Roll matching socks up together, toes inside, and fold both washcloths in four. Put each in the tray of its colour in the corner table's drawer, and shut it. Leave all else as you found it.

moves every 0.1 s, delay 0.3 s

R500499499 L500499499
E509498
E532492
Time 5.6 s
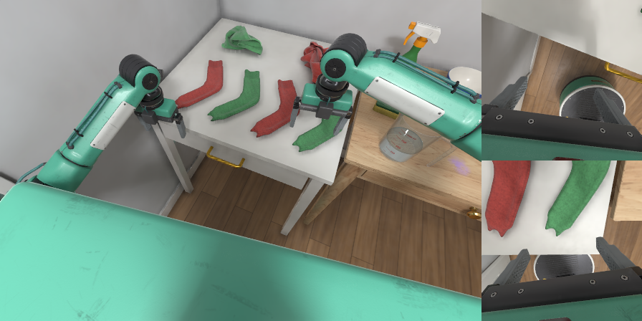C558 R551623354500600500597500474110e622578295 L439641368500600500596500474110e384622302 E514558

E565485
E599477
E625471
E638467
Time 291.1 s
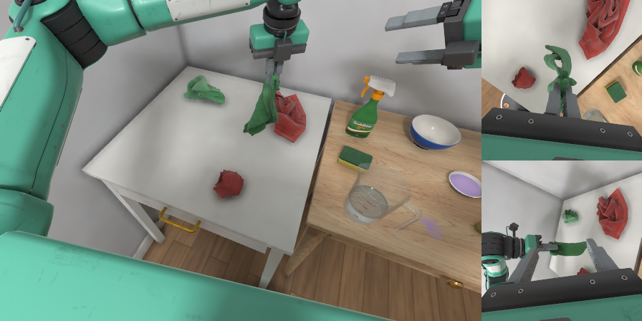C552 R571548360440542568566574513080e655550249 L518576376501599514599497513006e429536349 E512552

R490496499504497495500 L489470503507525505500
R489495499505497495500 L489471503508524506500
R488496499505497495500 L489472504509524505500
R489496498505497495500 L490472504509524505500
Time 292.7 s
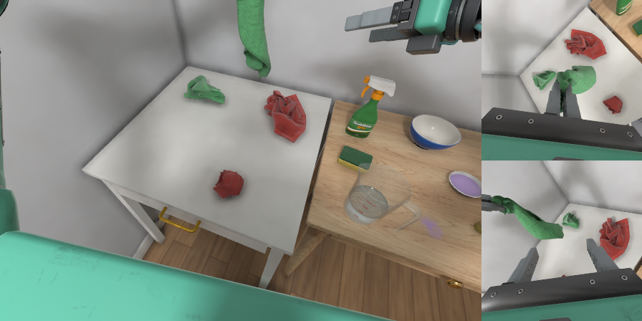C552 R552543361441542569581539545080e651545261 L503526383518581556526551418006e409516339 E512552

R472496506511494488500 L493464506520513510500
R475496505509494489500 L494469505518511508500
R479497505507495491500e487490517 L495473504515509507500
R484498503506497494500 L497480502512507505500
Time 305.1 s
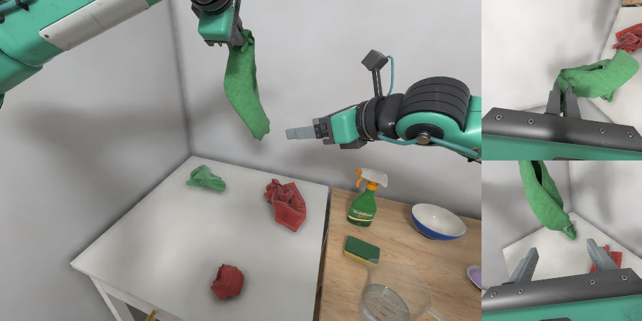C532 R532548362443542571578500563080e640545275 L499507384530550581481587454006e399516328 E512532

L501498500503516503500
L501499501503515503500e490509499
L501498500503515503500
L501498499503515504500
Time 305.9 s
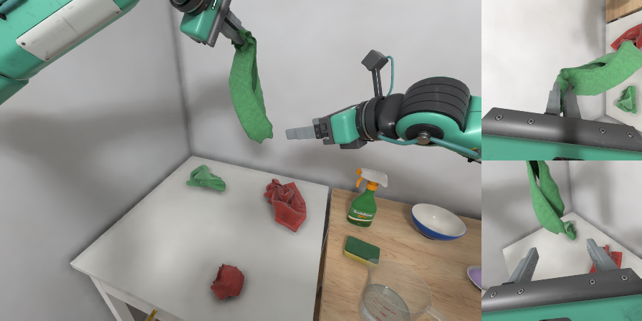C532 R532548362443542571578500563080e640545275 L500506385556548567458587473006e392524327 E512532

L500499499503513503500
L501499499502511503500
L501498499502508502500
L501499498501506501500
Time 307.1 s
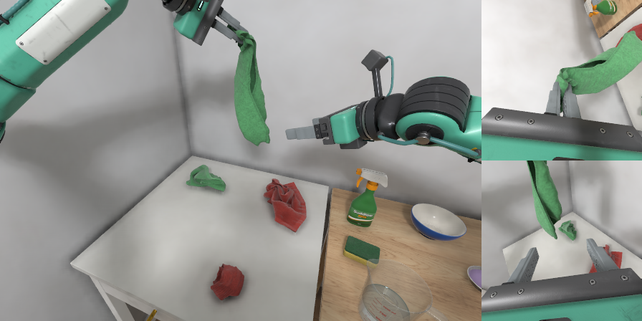C532 R532548362443542571578500563080e640545275 L501506386572548549447585495006e390531330 E512532

hold
hold
hold
hold
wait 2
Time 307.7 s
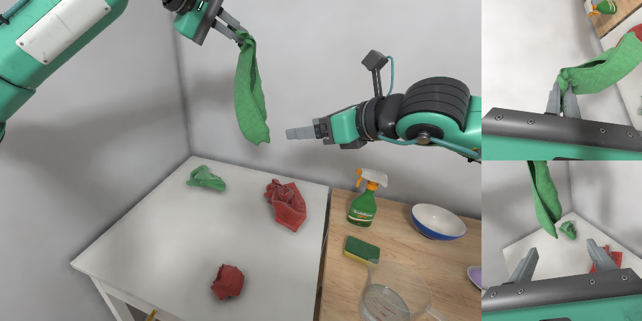C532 R532548362443542571578500563080e640545275 L501506386572548549447585495006e390531329 E512532

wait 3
Re499490498
Re500475492
Re498467490
R499498498e497466489
Re495466490
Re493465489
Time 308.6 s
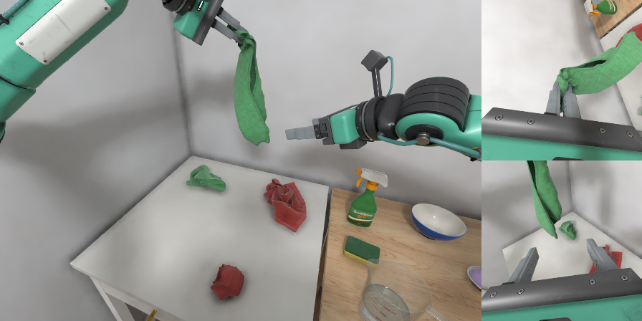C532 R532548362443542571578500563080e640540273 L501506386572548549447585495006e390531329 E512532

Re491465489
Re490466489
Re487465490 L500498498
R500499498500499499500e484465490
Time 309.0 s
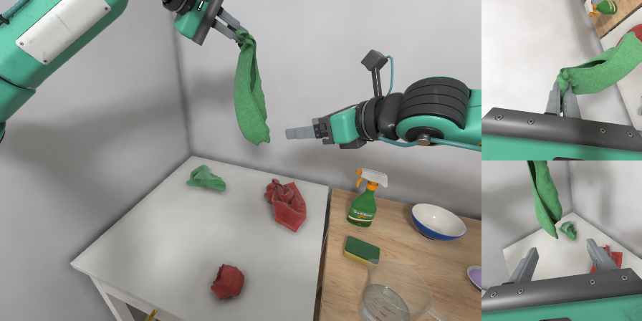C532 R532548362443542571578500563080e638525268 L501506386572548549447585495006e390531330 E512532

Re482465490
R499499499500500500500e479466491
Re477467491
Re478470492
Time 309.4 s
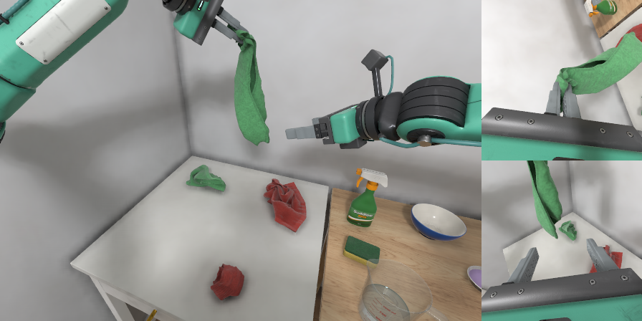C532 R532548362443542570578500563080e633510263 L501506386572548549447585495006e391531330 E512532

R500499498e480475494
Re483481496
Re486486498
Re489490499
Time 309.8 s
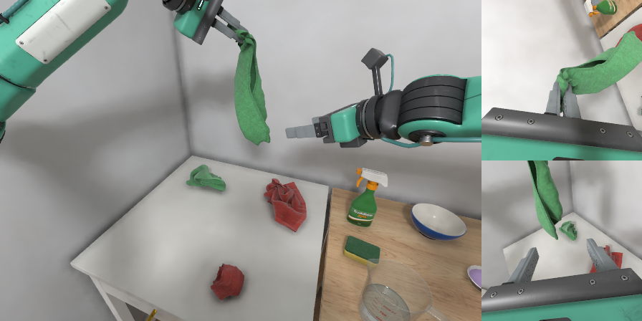C532 R532548362443542570578500563080e625497258 L501506386572548549447585495006e391531330 E512532

Re491493500
hold
Re495496501
hold
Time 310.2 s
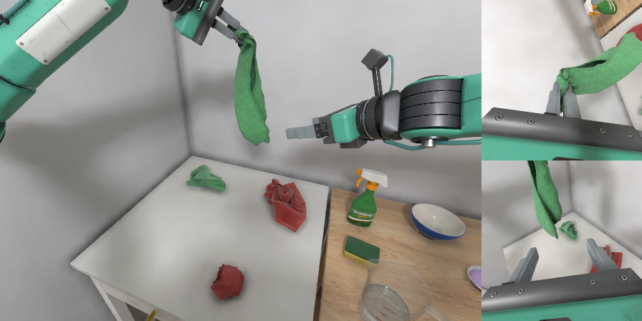C532 R532548362443542570578500563080e619491257 L501506386572548549447585495006e391531330 E512532

Re495497501
R499500500500498500500
R499501502500496500500
R499502505500494500500
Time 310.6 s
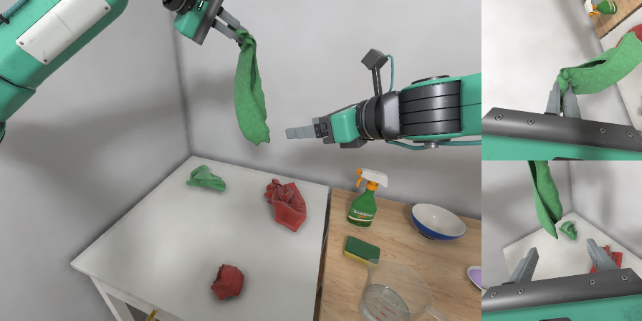C532 R532548362443542570578500563080e618489256 L501506386572548549447585495006e391531330 E512532

R500502507500491500500e498504512
R499502509500488500500e498507516
R499503511500486500500e495508519
R498504512501485500500e492509522
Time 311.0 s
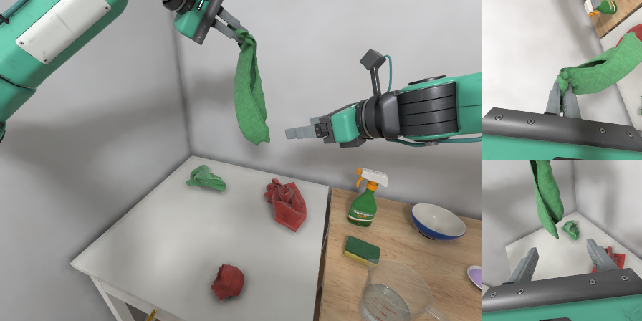C532 R532548364439543567574500567080e616488257 L501505386572548549447585495006e391531330 E512532

R498504512501484500500e492510524
R498503512500484500500e492512525
R499504512500485500500e492514526
R500503510500487500500
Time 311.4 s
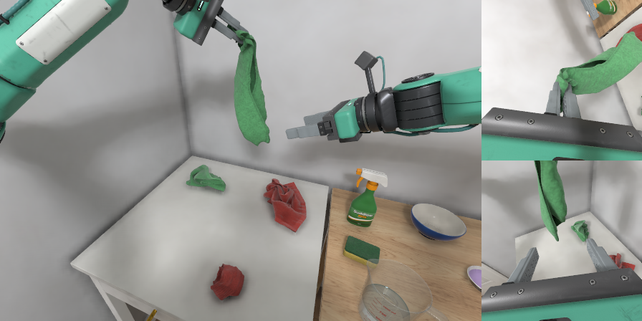C532 R531550369427543554560500580080e614491264 L501506386572548549447585495006e391531330 E512532

R500502508500489500500
R500501505500491500500
R499501503500494500500
R500500502501497500500
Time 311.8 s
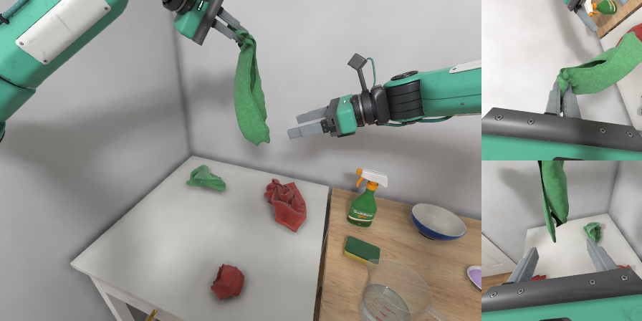C532 R531552374417543536540500592080e611495273 L501506386572548549447585495006e391531329 E512532

R500499500 L500499498
hold
hold
hold
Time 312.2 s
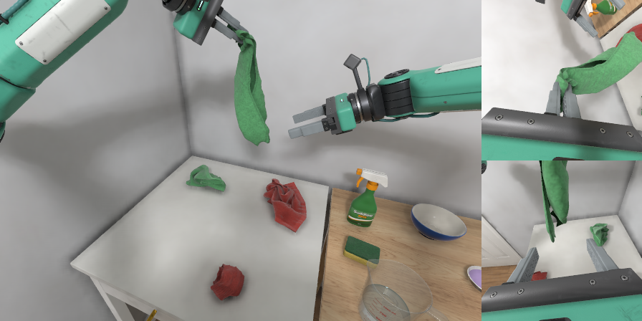C532 R530553376414543528531500595080e609498278 L501506386572548549447585495006e391531329 E512532

hold
R501499499
hold
hold
R501499499
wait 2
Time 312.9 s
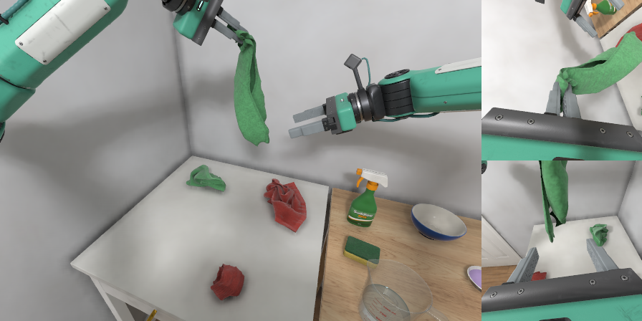C532 R531553376414543528531499595080e610498278 L501506386572548549447585495006e390531329 E512532

R499496497500501501500
R498493496501504502500
R497489495502506504500
R496486494502508505500
R495483494503511506500
R494480494504513506500
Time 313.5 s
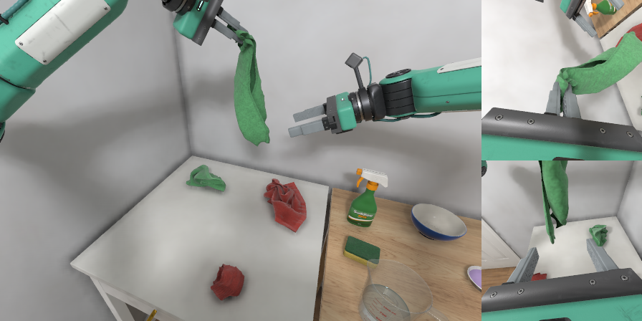C532 R530552376414541531534500594080e610498276 L501506386572548549447585495006e390531329 E512532

R495479493504513507500
R494478492504513507500
R493479493504513507500
R491478495504513507500
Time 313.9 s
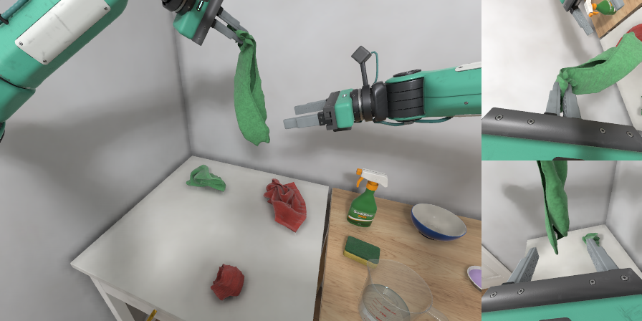C532 R528545374417533545548499588080e616498271 L501506386572548549447585495006e390531329 E512532

R488478497505513506500
R484477500505513506500
R482477502506514506500
R481476503507514506500
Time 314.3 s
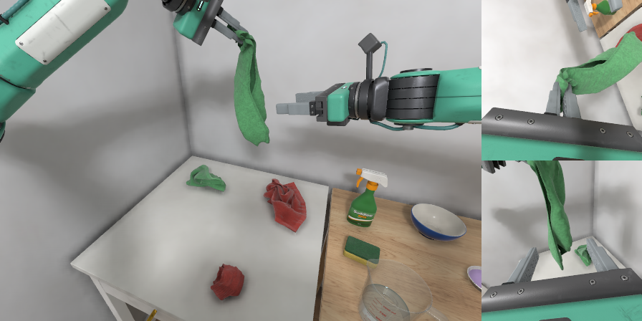C532 R525536372425522562564500577080e625504268 L501506386572548549447585495006e390531330 E512532

R480475504507513506500
R478475505507512505500
R478480512505510504500
R478487520503507503500
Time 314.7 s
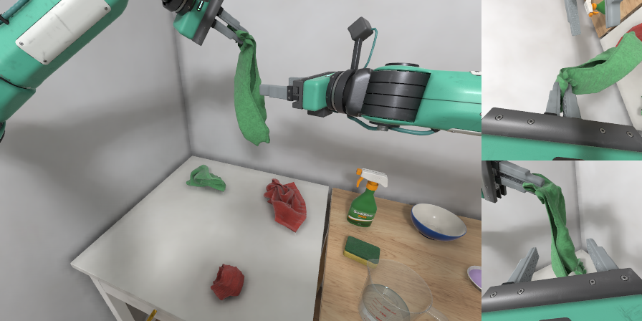C532 R517527373438510578578500563080e629521278 L501506386572548549447585495006e390531329 E512532

R480494526502504502500e472502523
R482498528501502501500
R486499525
R488499519501501500500
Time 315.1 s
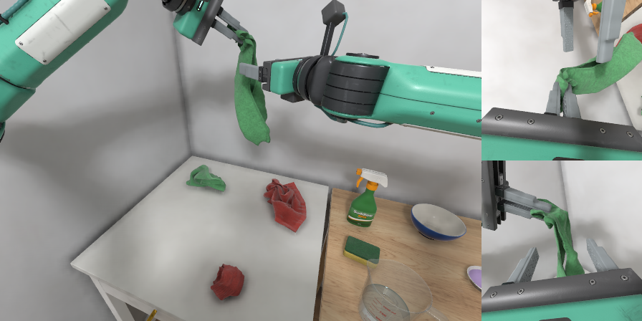C532 R508519379449501586586500551080e619525290 L501506386572548549447585495006e391531330 E512532

R492499513
R494498509
R498498505
hold
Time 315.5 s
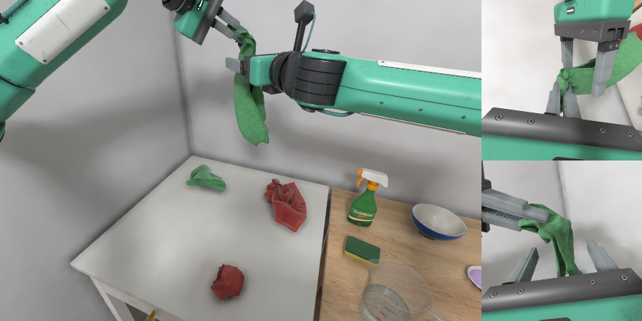C532 R502518390451500587587500549080e610525297 L501506386572548549447585495006e391531329 E512532

hold
hold
hold
hold
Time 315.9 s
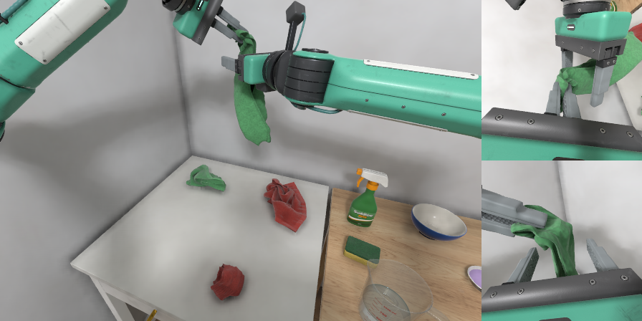C532 R500518393451500587587500549080e607526298 L501506386572548549447585495006e391531329 E512532

R501499497
hold
hold
hold
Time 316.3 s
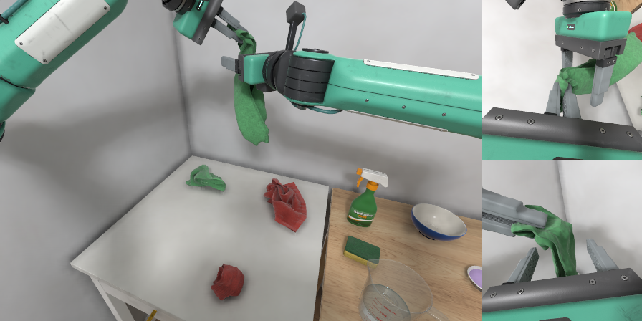C532 R500518393451500587587500549080e607526298 L501506386572548549447585495006e391531329 E512532

hold
R501499499500500500460
R501499499500500500460
R501499498500500500460
R501499498500500500465
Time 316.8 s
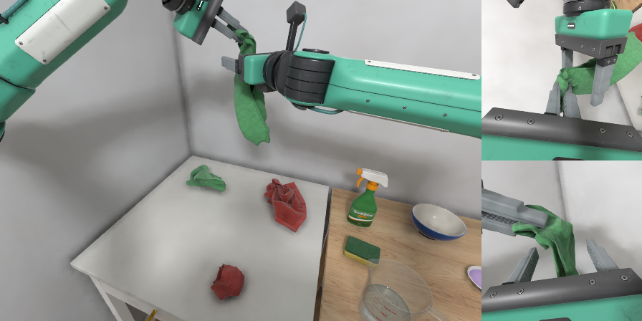C532 R500518393451500587587500549080e607526298 L501506386572548549447585495006e391531329 E512532

hold
hold
hold
R500500498
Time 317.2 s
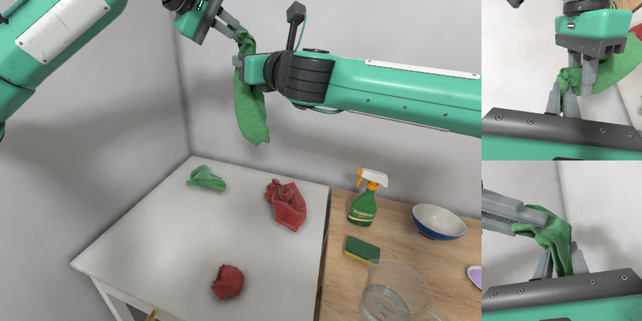C532 R500518393451500587587500549020e607526298 L501506386572548549447585495006e391531329 E512532

R501501498499500500500
R501504498498500499500
R502505497498500499500
R501508497498500499500
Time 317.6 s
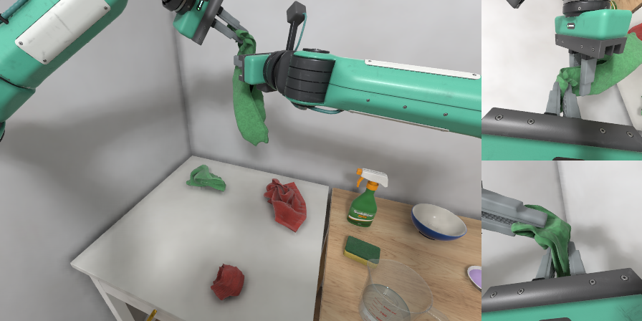C532 R500518393452500587587500548020e607526298 L501506386572548549447585495006e391531329 E512532

R502509497497500498500
R502511497496500498500
R502512496496500498500
R502513496496500497500
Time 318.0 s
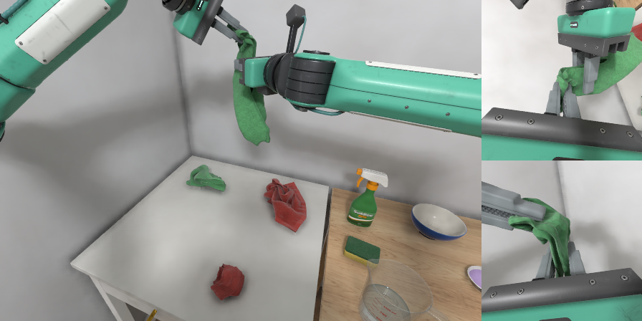C532 R500521392452503587587501548020e608525298 L501506386572548549447585495006e391531329 E512532

R503513496495500497500
R503513495495500497500
R503513494495500497500
R503512493495500497500e500492496
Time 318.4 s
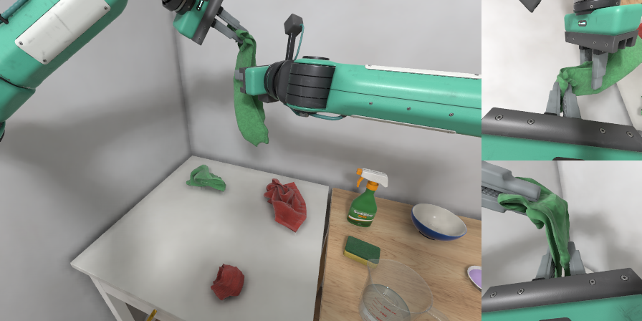C532 R501526392452510587587500548020e608523297 L501506386572548549447585495006e391531329 E512532

R504511493496499498500e501492495
R504512493496499498500e502494496
R505512492495500497500
R504512492495500497500
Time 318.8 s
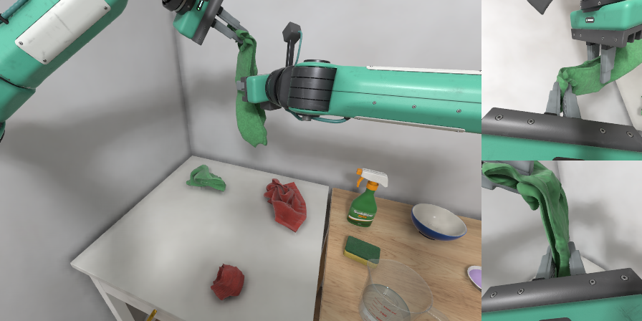C532 R502532390452519586587500549020e608520295 L501506386572548549447585495006e391531329 E512532

R503512492495499497500
R504513493495499497500
R504512493496499497500
R503512492496499497500
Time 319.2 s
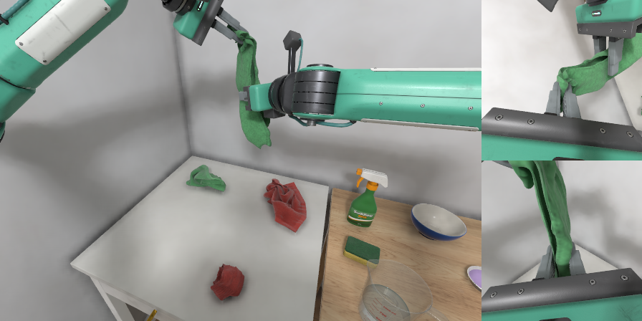C532 R503538387452526584587500549020e609517293 L501506386572548549447585495006e391531329 E512532

R503512492495499497500
R503511493495500498500
R503510494496500498500
R502508495497500498500
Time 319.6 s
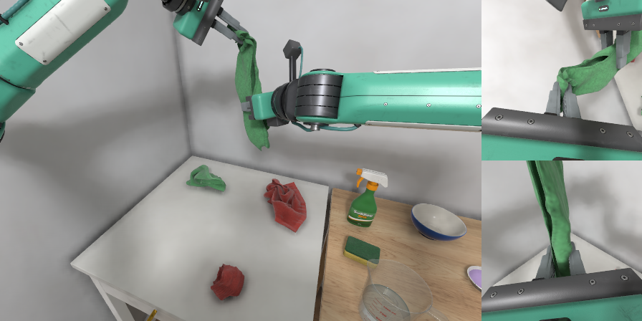C532 R504544385453534581586500550020e610515291 L501506386572548549447585495006e391531329 E512532

R502506496498499498500
R501505496498499499500
R502504497
R501502497499500499500
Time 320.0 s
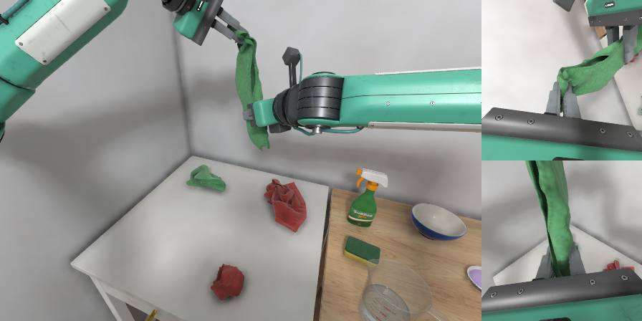C532 R505548383453540579586500551020e610513290 L501506386572548549447585495006e391531329 E512532

R501500498
R500498498500500500500
hold
hold
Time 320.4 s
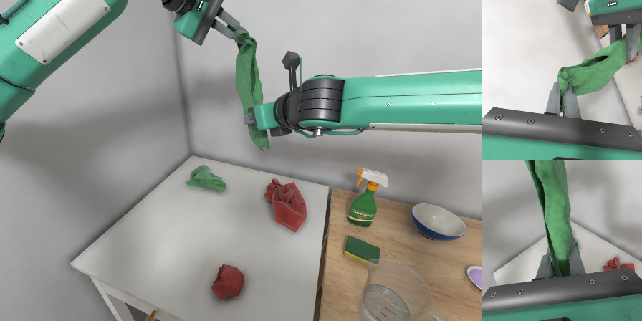C532 R506550382453542578586500551020e610513290 L501506386572548549447585495006e390531329 E512532

R501499499
hold
hold
hold
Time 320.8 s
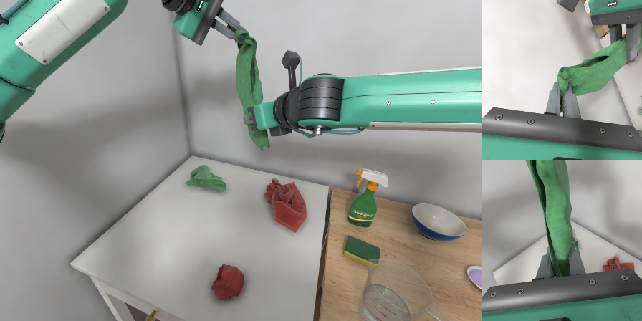C532 R506550382453543578586500551020e610513290 L501506386572548549447585495006e391531329 E512532

R501500497
R502501496
R503501495500499500500
R503501495
R504502494501499500500
R504503492501498500500
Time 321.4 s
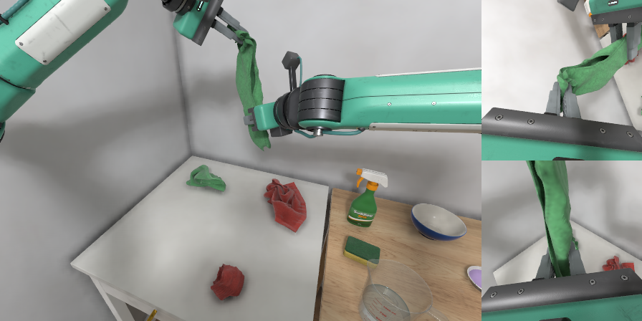C532 R506551381453543578586500551020e610513290 L501506386572548549447585495006e391531329 E512532

R504503491500498500500
R504503492500498500500
R504503493
R503503494500499500500
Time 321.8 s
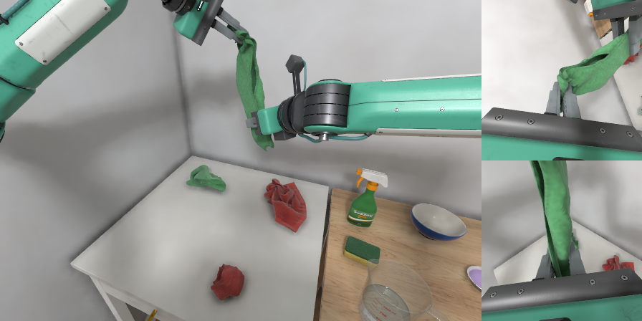C532 R507552379452542577585500553020e613514289 L501506386572548549447585495006e391531329 E512532

R502501495500499500500
R502500496
R501500497
hold
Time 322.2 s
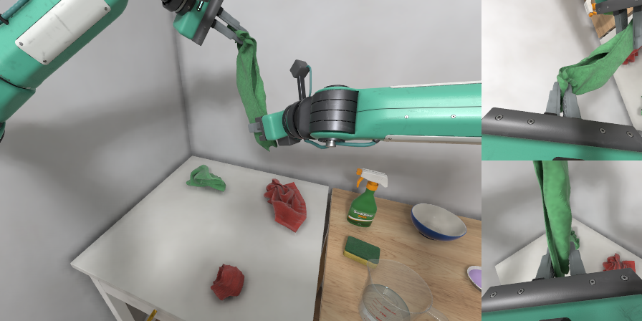C532 R508553377450542576584500555020e615515287 L501506386572548549447585495006e390531329 E512532

hold
hold
R502496497500500500513
R502494496
hold
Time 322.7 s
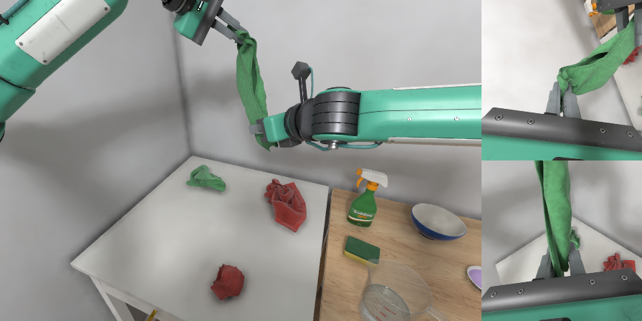C532 R509554376450542576583500555020e616515287 L501506386572548549447585495006e390531329 E512532

hold
hold
hold
R501499498
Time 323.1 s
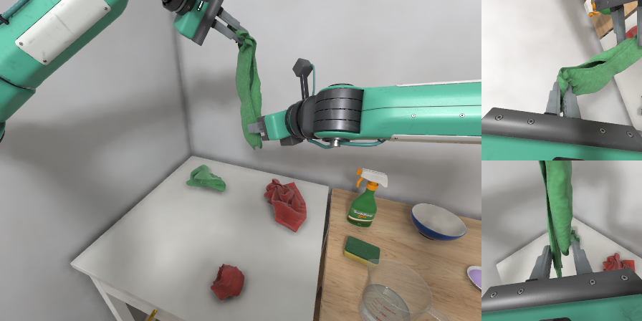C532 R509553375450542576583500555033e616514286 L501506386572548549447585495006e390531329 E512532

hold
hold
hold
hold
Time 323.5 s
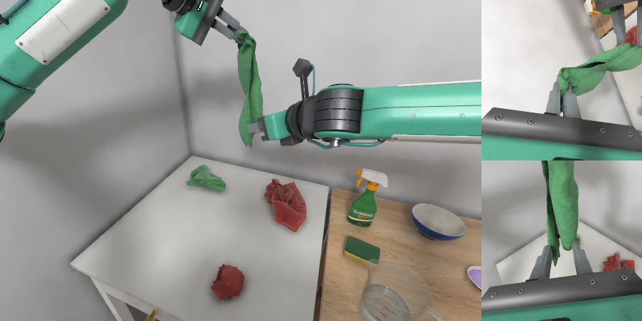C532 R509553375450542575583500555033e616514286 L501506386572548549447585495006e391531329 E512532

hold
hold
hold
hold
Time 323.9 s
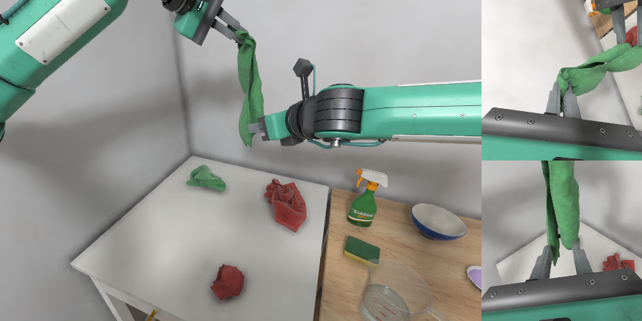C532 R509553375450542575583500555033e616514286 L501506386572548549447585495006e390531329 E512532

hold
R499500500500500501521
R498500502
R497500504501499500500
R495500505502499500500e494502506
R494501507502500501500e493504508
R493502508e492507510
R492502509501500501500e492508510
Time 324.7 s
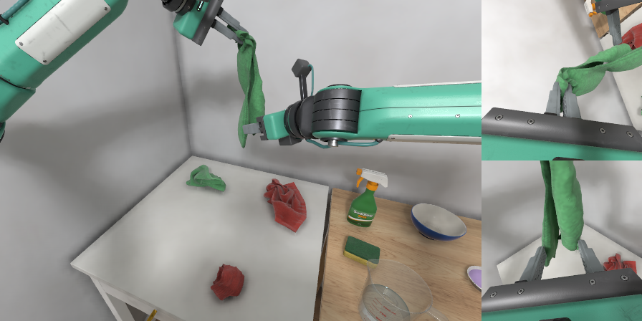C532 R508553376449542575583500556054e615515287 L501506386572548549447585495006e390531329 E512532

R493501510502500501500
R494501508502500501500
R495500506
R496500504501500501500
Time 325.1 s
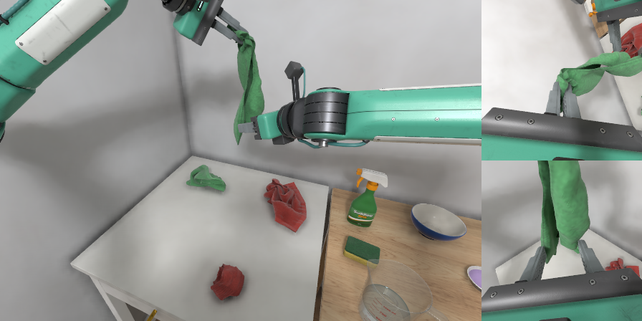C532 R505554380449540576583500556054e612517291 L501506386572548549447585495006e391531329 E512532

R497500502
hold
hold
hold
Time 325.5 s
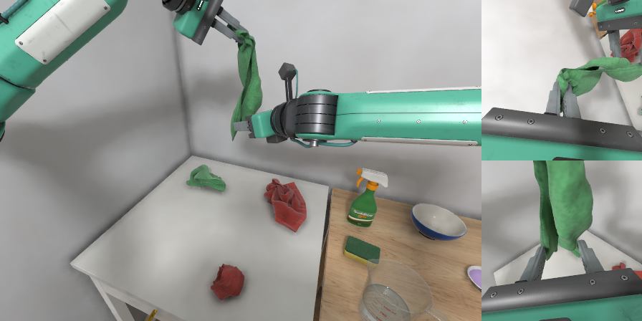C532 R503554384448538577583500556054e610519293 L501506386572548549447585495006e391531329 E512532

hold
hold
hold
hold
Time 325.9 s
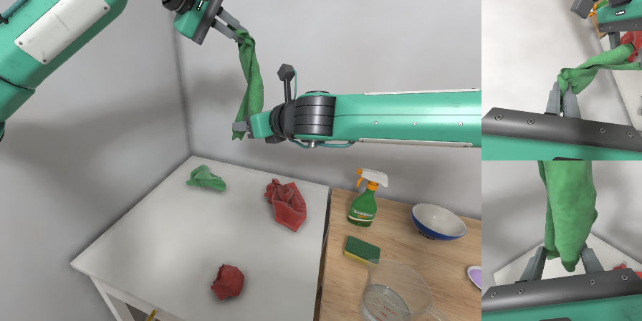C532 R502555384448537577583500556054e610520294 L501506386572548549447585495006e391531329 E512532

hold
hold
hold
hold
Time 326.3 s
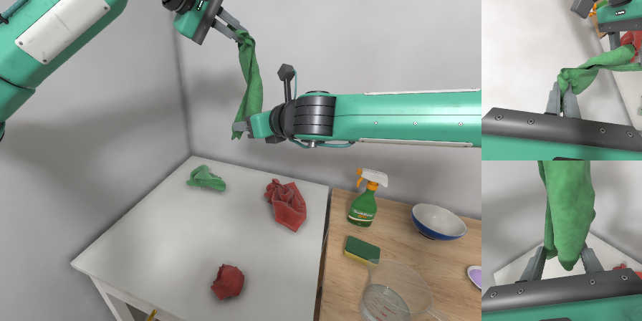C532 R502554384448537577583500556054e610520294 L501506386572548549447585495006e391531329 E512532

hold
hold
hold
hold
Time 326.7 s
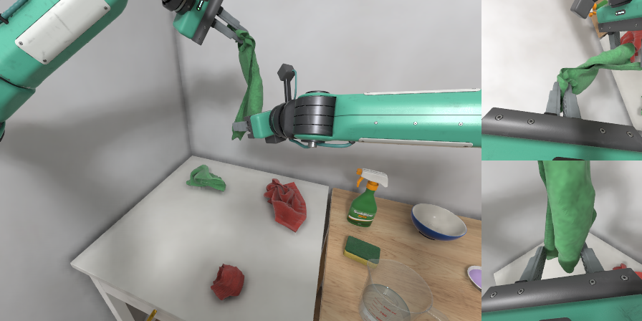C532 R502554384448537577583500556054e610520294 L501506386572548549447585495006e391531329 E512532

hold
R501499499500500500540 L500499498500498501500
R501499498500500500540 L500499498500496501500
R501498497500499500540 L501498498500493500500
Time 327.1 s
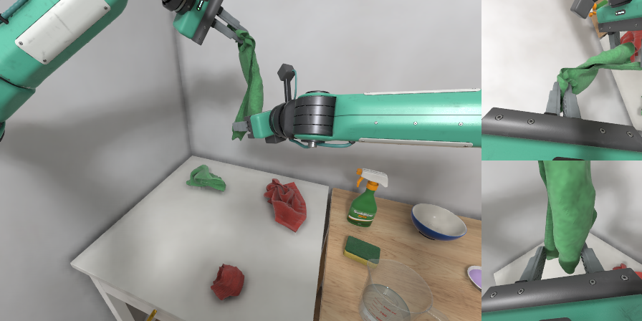C532 R502554384448537577583500556054e610520294 L501506386572548549447585495006e391531329 E512532

R501498497500499500521 L500499499501491500500e501491497
R502498497 L500499499501488500500
R502498496 L499498498500486500500
R502498496 L499499498500485500500
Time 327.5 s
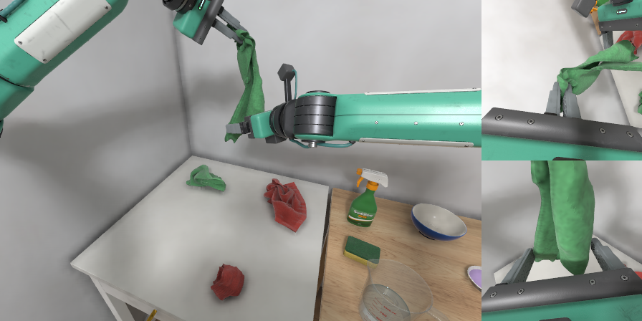C532 R503554384448537577583500556094e610520294 L501506386569549553447585491006e391529329 E512532

R503498496500499500500 L499499498500484501500
R502498496 L499499498500484501500
R502498496 L499499498501485501500
R502498496500499500500 L498499498501485500500
